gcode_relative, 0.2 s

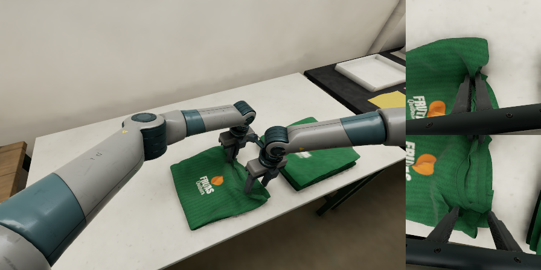R 494 -203 44, -2 4 -100, 39 -92 -5, 66. L 635 -123 24, -1 5 -100, 39 -92 -5, 9. Base. Head 0 48. Camera 135 -3 738, 67 0 -75, 0 -100 0

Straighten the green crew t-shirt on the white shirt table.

T1 G91 G1 X0.6 Y-0.6 Z0.5
T2 G91 G1 X0.0 Y0.0 Z0.0 A0.0 B0.0 C0.0 S4.7
